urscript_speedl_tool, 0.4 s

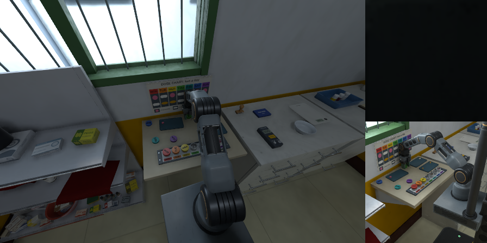R 47 635 660, 0 100 0, 97 0 25, 45. Base. Camera 649, 0 72 69, 100 0 0

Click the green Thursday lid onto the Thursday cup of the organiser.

speedl(in_tool([-0.020, -0.003, -0.074, 0.00, 0.00, -0.10]), a=5)
rq_move(159)
set_base([0.000, 0.000, 0.000])
